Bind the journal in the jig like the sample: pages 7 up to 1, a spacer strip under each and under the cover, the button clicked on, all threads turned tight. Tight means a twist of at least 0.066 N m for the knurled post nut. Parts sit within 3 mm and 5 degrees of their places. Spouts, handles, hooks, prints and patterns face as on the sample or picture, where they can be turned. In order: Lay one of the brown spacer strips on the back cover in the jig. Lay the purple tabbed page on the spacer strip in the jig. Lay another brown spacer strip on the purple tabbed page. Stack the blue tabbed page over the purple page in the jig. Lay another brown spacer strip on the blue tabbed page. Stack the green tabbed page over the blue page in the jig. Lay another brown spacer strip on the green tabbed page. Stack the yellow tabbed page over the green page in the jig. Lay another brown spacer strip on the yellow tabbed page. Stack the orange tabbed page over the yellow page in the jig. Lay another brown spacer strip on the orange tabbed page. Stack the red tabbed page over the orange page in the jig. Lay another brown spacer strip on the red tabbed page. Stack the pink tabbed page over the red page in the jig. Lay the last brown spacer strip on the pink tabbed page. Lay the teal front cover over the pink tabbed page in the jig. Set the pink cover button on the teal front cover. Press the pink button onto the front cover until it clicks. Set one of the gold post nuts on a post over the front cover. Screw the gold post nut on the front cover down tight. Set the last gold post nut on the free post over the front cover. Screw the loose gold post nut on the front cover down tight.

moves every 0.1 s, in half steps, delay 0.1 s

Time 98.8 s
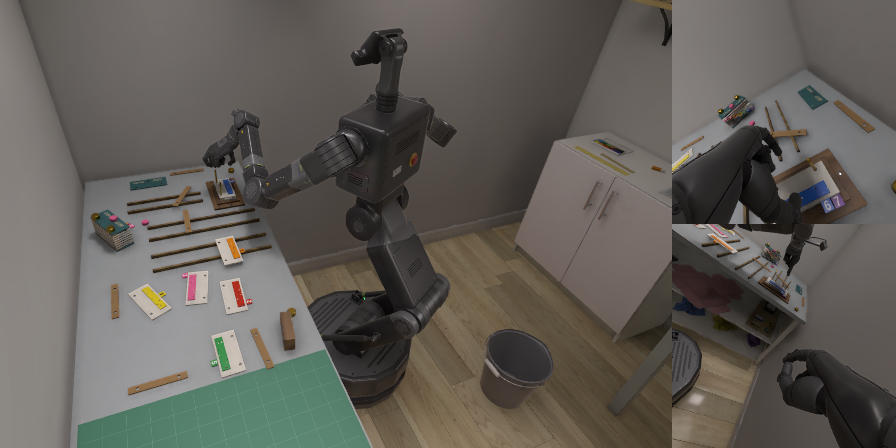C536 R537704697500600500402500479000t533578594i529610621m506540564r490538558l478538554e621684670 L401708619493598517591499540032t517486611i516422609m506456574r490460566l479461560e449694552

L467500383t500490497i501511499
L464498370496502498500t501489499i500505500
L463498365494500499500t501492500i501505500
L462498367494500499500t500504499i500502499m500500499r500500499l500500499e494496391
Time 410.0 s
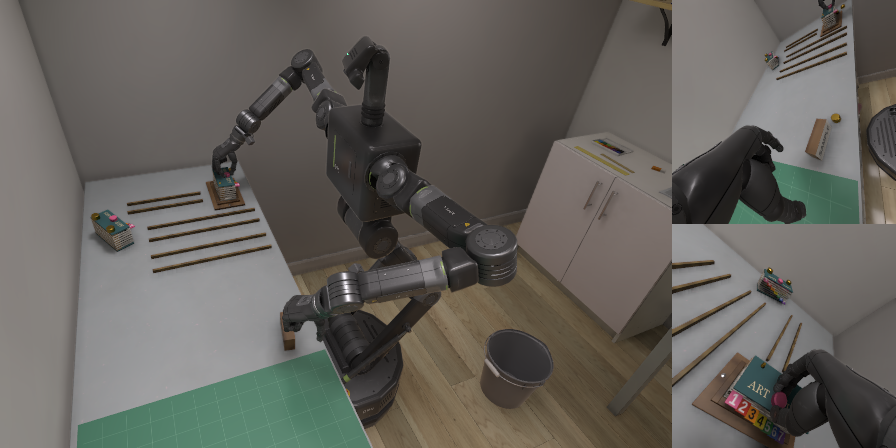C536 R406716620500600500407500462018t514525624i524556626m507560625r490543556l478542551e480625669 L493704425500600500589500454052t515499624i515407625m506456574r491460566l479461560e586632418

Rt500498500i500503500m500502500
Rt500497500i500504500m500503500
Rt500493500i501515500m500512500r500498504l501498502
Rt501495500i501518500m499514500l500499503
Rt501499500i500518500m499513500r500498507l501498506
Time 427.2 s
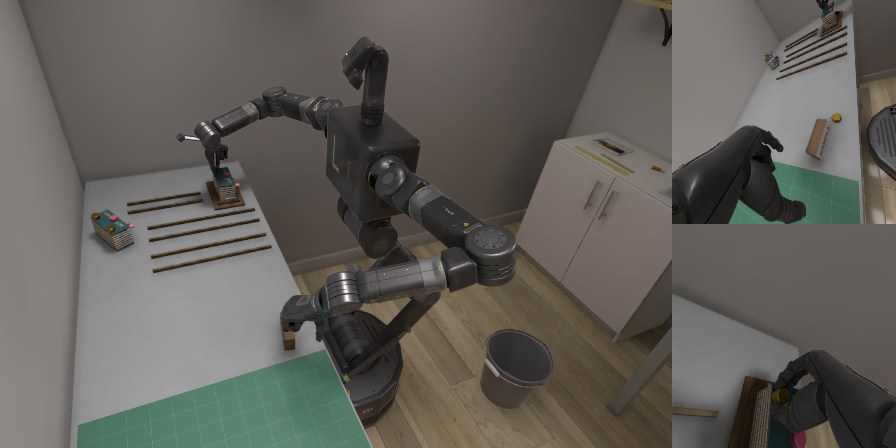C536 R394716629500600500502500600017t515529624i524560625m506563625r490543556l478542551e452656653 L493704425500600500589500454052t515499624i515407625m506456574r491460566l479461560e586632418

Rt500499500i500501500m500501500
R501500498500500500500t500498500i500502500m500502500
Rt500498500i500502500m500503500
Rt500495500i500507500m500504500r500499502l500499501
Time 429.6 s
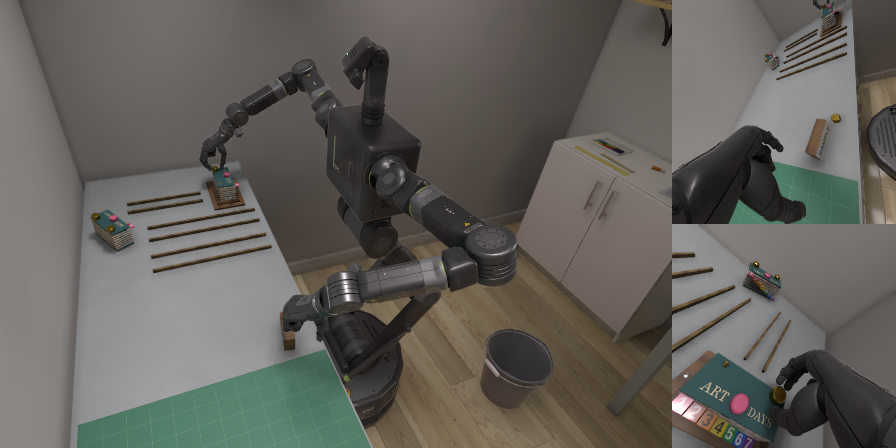C536 R395714629500600500412500453030t515525625i524569626m507569625r490541566l478539559e480634671 L493704425500600500589500454052t515499624i515407625m506456574r491460566l479461560e586632418

R499500497500434500500
R499498497497432501500
R497498496497422501500
R497498496500404500500
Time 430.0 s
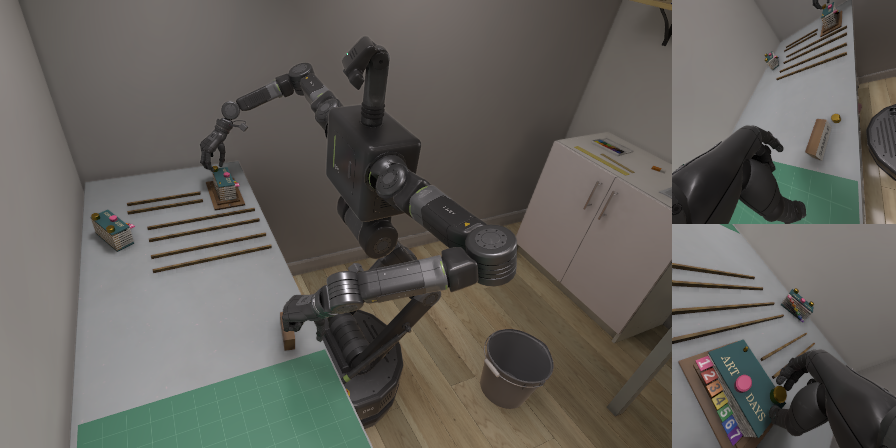C536 R395714629500600500441500419030t515525625i524569626m507569625r490541566l478539559e475640669 L493704425500600500589500454052t515499624i515407625m506456574r491460566l479461560e586632418

R497498496500388500500
R497498496500382500500e417552447
R498500499500380500500
R498500499502380501500
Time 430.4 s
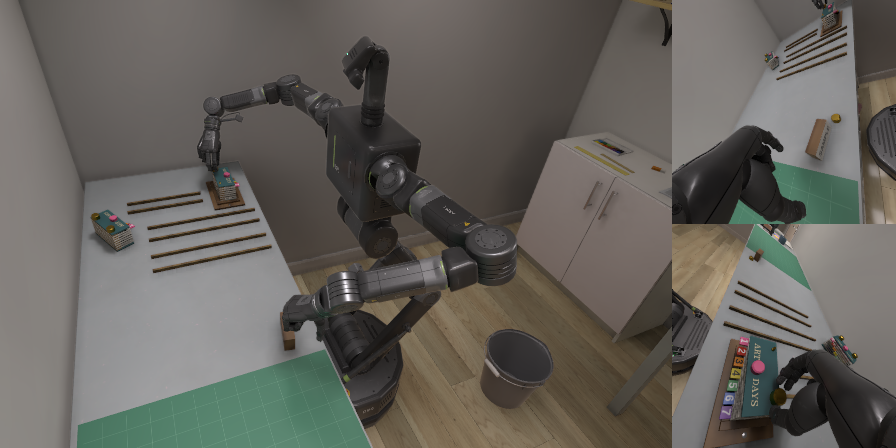C536 R395714629500600499513499401030t515525625i524569626m507569625r490541566l478539559e459650659 L493704425500600500589500454052t515499624i515407625m506456574r491460566l479461560e586632418

R501500498502396501500
R501498498503422499500
R500500500503452499500
R501506503503478499500
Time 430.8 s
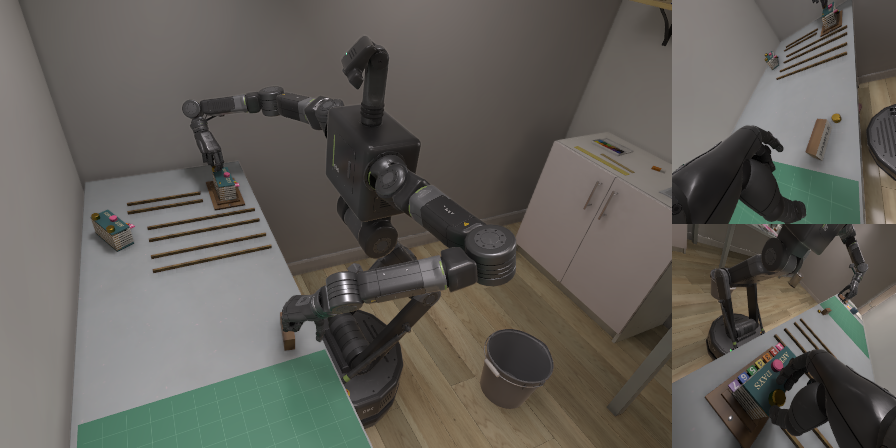C536 R395714629500600499570499429030t515525625i524569626m507569625r490541566l478539559e448654649 L493704425500600500589500454052t515499624i515407625m506456574r491460566l479461560e586632418

R501506503t500506500i500494500m500495500
hold
Ri500494500m500495500
Rt500500499i500494500m500495500
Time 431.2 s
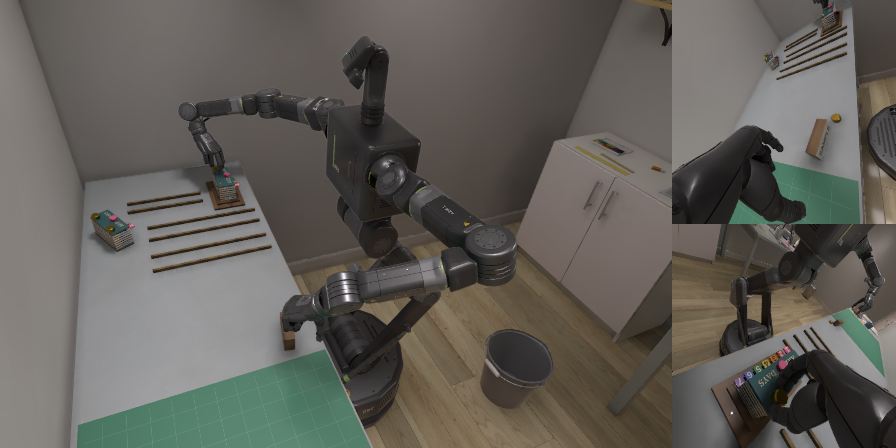C536 R395715629500600500574500433022t515528625i524564626m507565625r490541566l478539559e447655648 L493704425500600500589500454052t515499624i515407625m506456574r491460566l479461560e586632418

Ri500494500m500499500
Ri499494500
Rt500506499i499499499m500497499
Rt501511498i499498498m500495498r500500498l501500498
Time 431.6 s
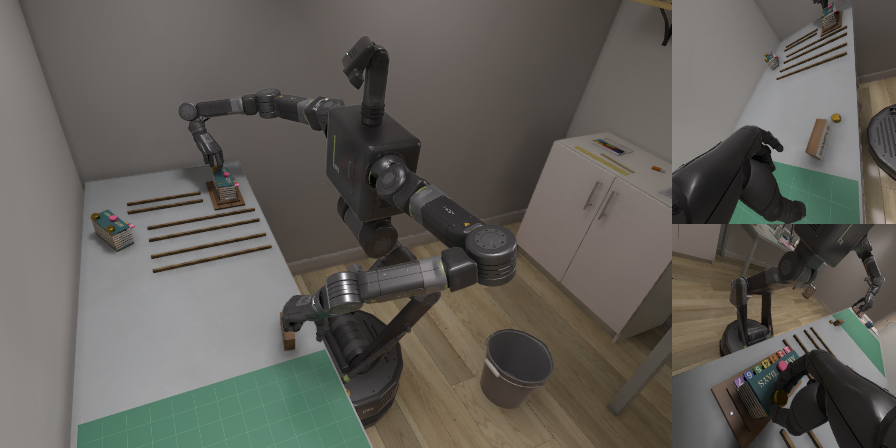C536 R395715629500600500574500433020t515527624i524560626m507564626r490541566l478539559e447655648 L493704425500600500589500454052t515499624i515407625m506456574r491460566l479461560e586632418

R498500499r500500497
Ri499496499l501501497
Rt500509498m499495498r500500497
Rr500500497l500500498
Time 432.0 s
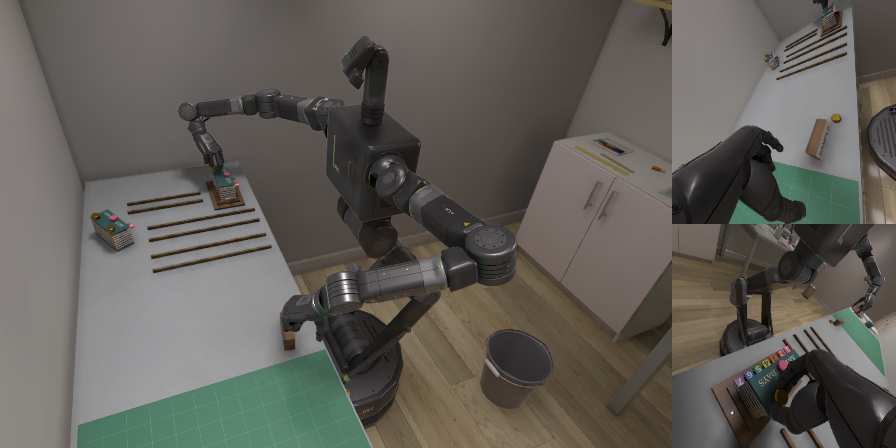C536 R395715629500600500574500433019t516528624i524561626m507563625r490541562l479540556e447655648 L493704425500600500589500454052t515499624i515407625m506456574r491460566l479461560e586632418

Rl500500498
Rr500500497l500500498
R499500497500516500500
R499502497500536500500r500501497l500501498
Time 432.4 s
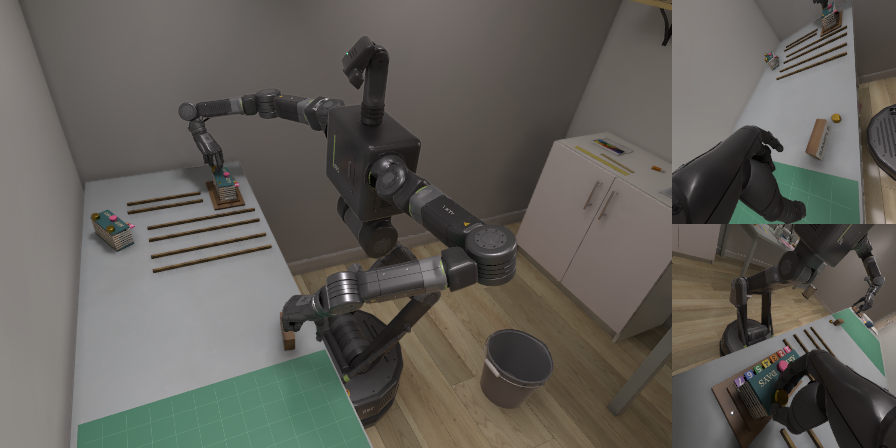C536 R394715629500600500572500431019t515528624i524560626m506563625r490540559l479540554e448655649 L493704425500600500589500454052t515499624i515407625m506456574r491460566l479461560e586632418

R500502500500568500500e541484544
R501502498499594502500t500510498l500501498
R501502498500612500500t500511497i499496498m500495498r500501499
R500502500500618500500t501512497i499495498m500494498l500501499
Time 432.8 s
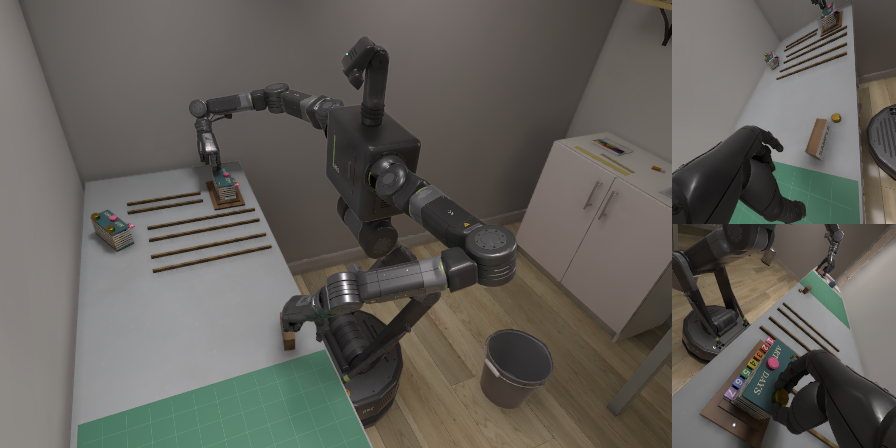C536 R395715629500600501521501402018t515529624i523560625m506563625r490541557l478541552e459650660 L493704425500600500589500454052t515499624i515407625m506456574r491460566l479461560e586632418

R498502499500618500500t501512497r499501499
R498502499500618500500r499501499
R498502499497602501500
R497502501499582502500
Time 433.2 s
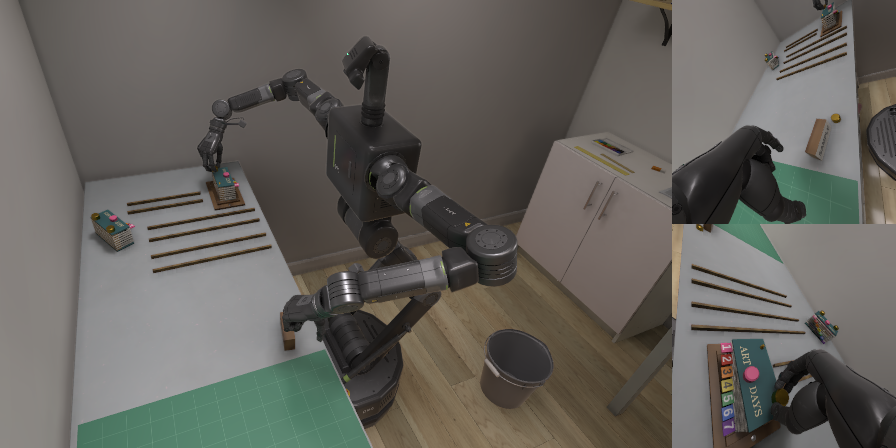C536 R395715628500600500446500416018t515529624i523560625m506564625r490543556l478542551e474640669 L493704425500600500589500454052t515499624i515407625m506456574r491460566l479461560e586632418

R497502501500568500500
R497502501500564500500
R497502501500560500500
R498502499500558500500
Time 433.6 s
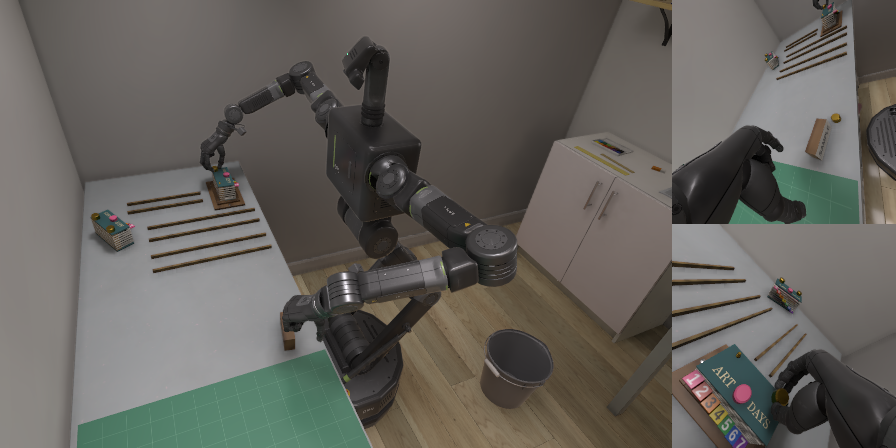C536 R394715628500600500414500449018t515529624i524561625m506564625r490543556l478542551e478635670 L493704425500600500589500454052t515499624i515407625m506456574r491460566l479461560e586632418

R497504501500556500500e505500503
R497504501501560498500
R497504501501566498500
R497504501501572498500
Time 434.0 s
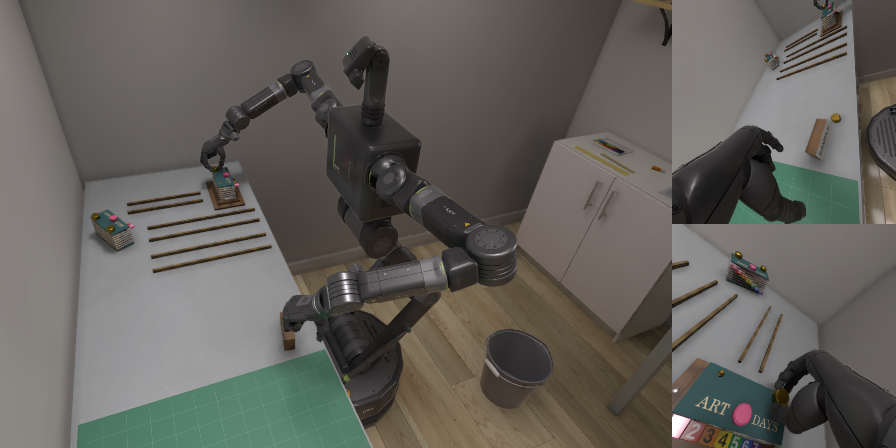C536 R394715628500600500401500487018t515529624i523561625m506564625r490543556l478542551e479636670 L493704425500600500589500454052t515499624i515407625m506456574r491460566l479461560e586632418

R497502501500580500500
R497502501500594500500
R496502503501610498500
R498504504501618498500
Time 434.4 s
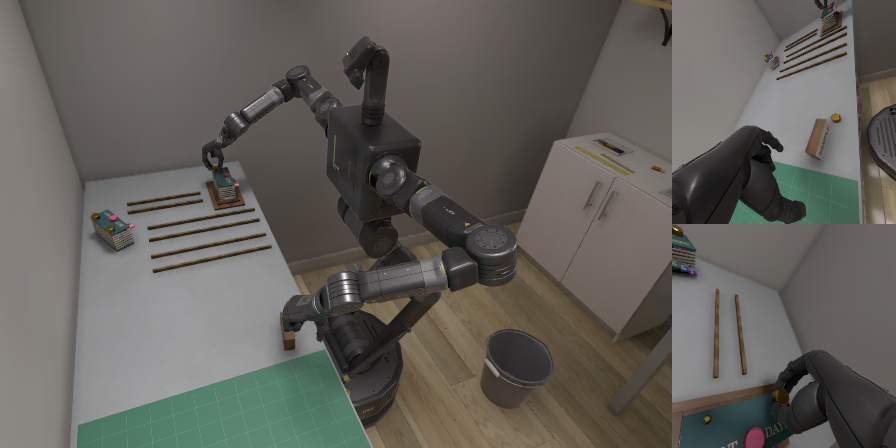C536 R394715628499600499413500549018t515529624i523561625m506564625r490543556l478542551e471642667 L493704425500600500589500454052t515499624i515407625m506456574r491460566l479461560e586632418

R498502504501620498500
R499502502502618496500
R501502503502614496500e427550439
R502502501502590496500
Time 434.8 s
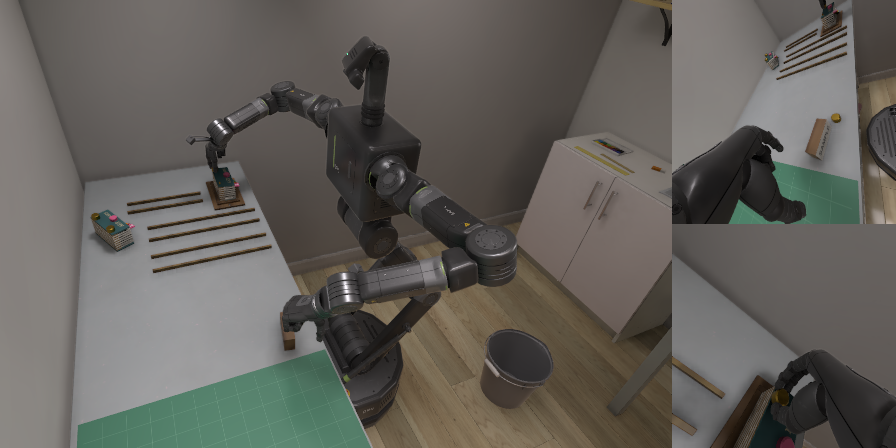C536 R393715629498600499475500597018t515529624i523560625m506564625r490543556l478542551e457654657 L493704425500600500589500454052t515499624i515407625m506456574r491460566l479461560e586632418

R502502501502562496500t500508498i500496499m500495498
R503502499502532496500t500503500i500499500m500498500
Rt500499500i500501500m500501500
R503502499499502497500t500499500i499502500m500501500
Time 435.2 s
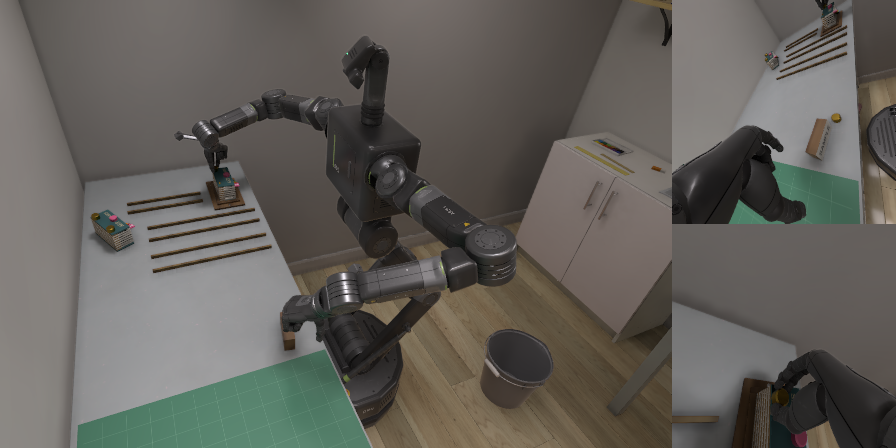C536 R393715629499600501503499600020t515528625i524561625m506564626r490543556l478542551e452657653 L493704425500600500589500454052t515499624i515407625m506456574r491460566l479461560e586632418

Rt500498500i500502500m500502500
Rt500498500i500502500m500502500
Rt500496500i500504500m500504500
Rt500498500i500503500
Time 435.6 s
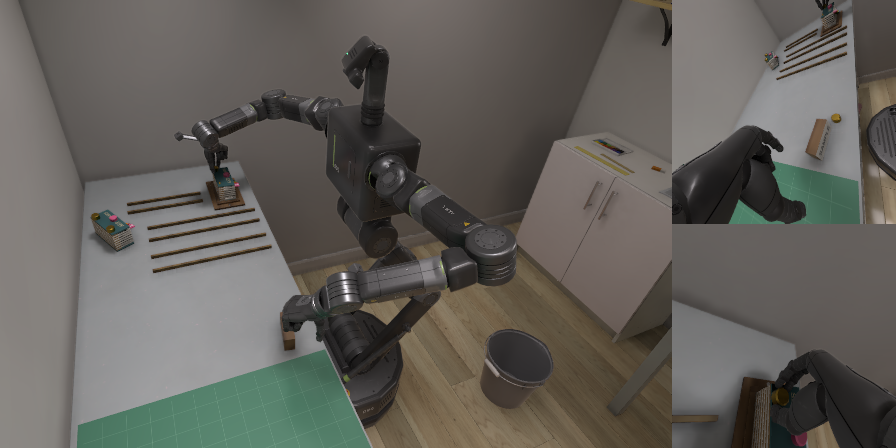C536 R394716629500600500503500600025t515525624i524564625m506567626r490543556l478542551e452657653 L493704425500600500589500454052t515499624i515407625m506456574r491460566l479461560e586632418

Ri500504500r500498502l500499501
Ri500503500r500499504l501498505
R500498500500498500500l500499503
R502494501500482500500r500499506l501499505
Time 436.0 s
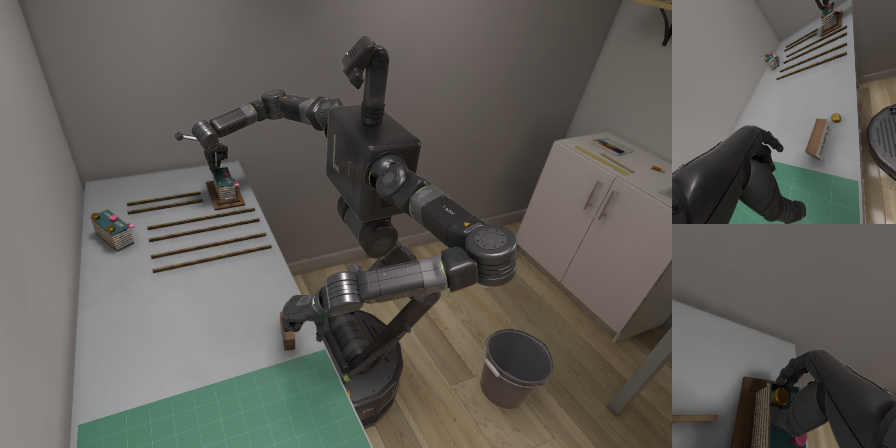C536 R394715629500600500503500600030t515524624i524568625m506569626r490541560l478540555e452657653 L493704425500600500589500454052t515499624i515407625m506456574r491460566l479461560e586632418

R506490501500462500500l501499504
R506492501500430500500r500499505
R502496501500404500500r500500502l500500502
R499498502500386500500r500500502l500500501
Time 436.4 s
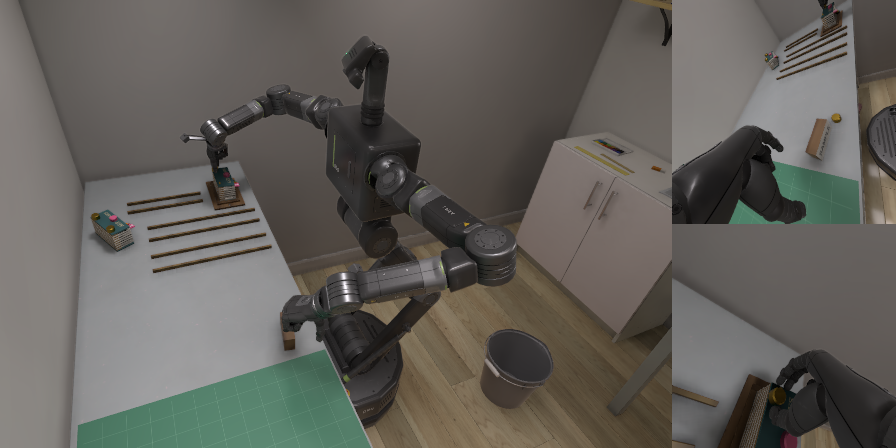C536 R394714629500600500459500591030t515524624i524569625m506569626r490540565l479539559e460652660 L493704425500600500589500454052t515499624i515407625m506456574r491460566l479461560e586632418

R500498500499384502500
R500498500499382502500
R500498500497386501500
R500498500498398499500
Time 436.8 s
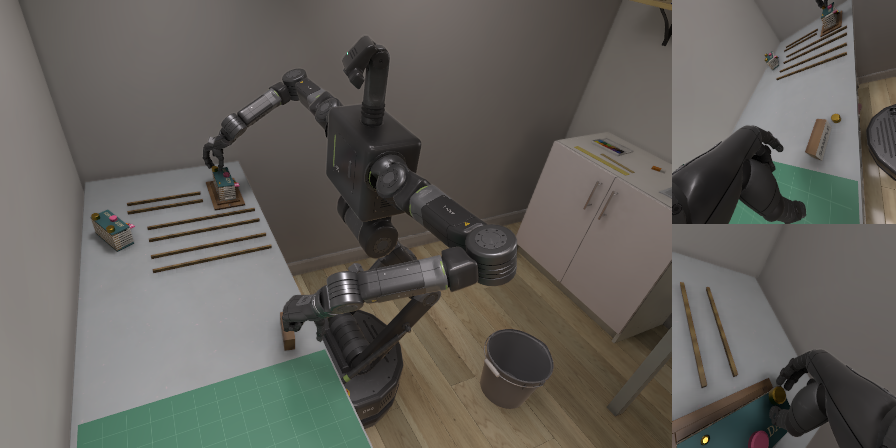C536 R395714629500600500406500533030t515524624i524569625m506569626r490540566l479539559e474639669 L493704425500600500589500454052t515499624i515407625m506456574r491460566l479461560e586632418

R498498499500414500500
R498500499499424502500
R496498498497434501500
R496498500497440501500
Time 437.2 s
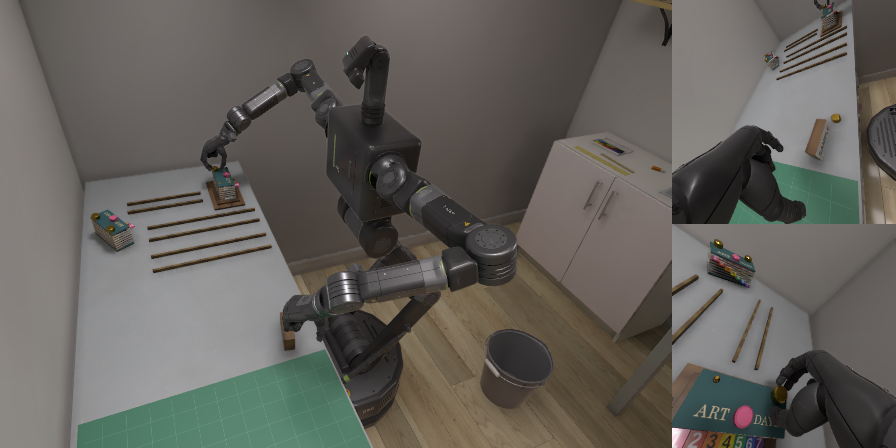C536 R395714629500600500402500479030t515524624i524569625m506569626r490540566l479539559e479633671 L493704425500600500589500454052t515499624i515407625m506456574r491460566l479461560e586632418

R496498500499444502500
R497498501500446500500
R498498499500442500500
R499500497500438500500
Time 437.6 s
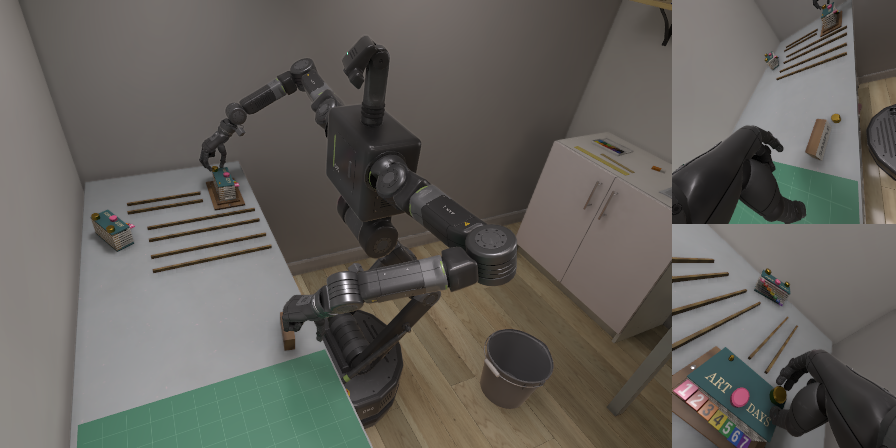C536 R395714629500600500418500443030t515524624i524569625m506569626r490540566l479539559e479634670 L493704425500600500589500454052t515499624i515407625m506456574r491460566l479461560e586632418

R499500497500434500500
R497498496500432500500
R499498497499416502500
R499498497499396502500
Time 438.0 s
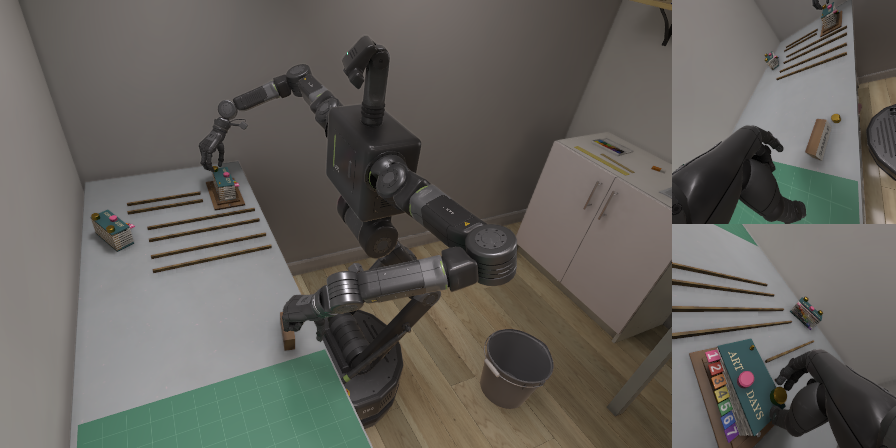C536 R395714629500600500455500411030t515524624i524569625m506569626r490540566l479539559e473640668 L493704425500600500589500454052t515499624i515407625m506456574r491460566l479461560e586632418

R499498497500382500500
R496500498500380500500
R498502499502382501500e411548431
R498500499502386501500
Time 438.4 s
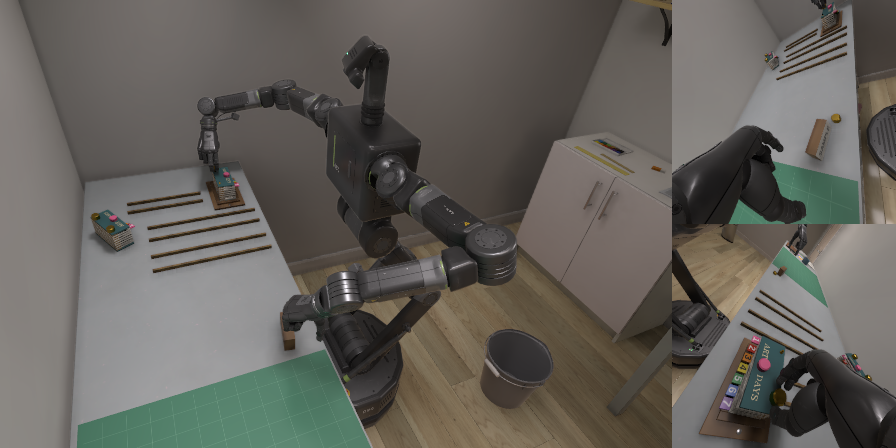C536 R394714629499600499534499406030t515524624i524569625m506569626r490540566l479539559e457652657 L493704425500600500589500454052t515499624i515407625m506456574r491460566l479461560e586632418

R498496499503410499500
R501498498503438499500
R502504501504466500500
R502508501t500503500i500498500m500497500
